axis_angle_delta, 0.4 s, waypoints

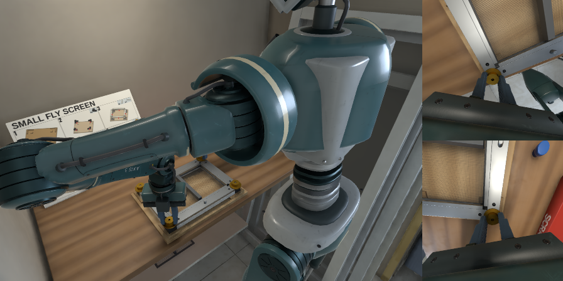R 426 -20 880, 0 0 -100, 98 20 0, 25. L 264 256 879, 1 0 -100, -71 -71 0, 25. Base. Camera -208 524 1479, 61 -58 -54, -71 -71 -4

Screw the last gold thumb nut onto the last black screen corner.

right position: 0.0 0.0 -0.2; rotation: 0.02 -0.01 -1.00 0.5; gripper: 3.5
left position: 0.0 0.0 -0.1; rotation: 0.23 -0.16 -0.96 0.2; gripper: 3.5
base: 0.0 0.0 0.0
